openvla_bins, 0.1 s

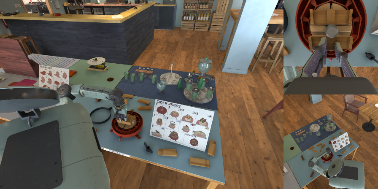R -131 173 1080, 9 68 72, 95 16 -27, 19. Base. Camera 952, -4 -79 -62

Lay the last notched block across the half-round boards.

129 130 132 128 128 128 1 128 128 128
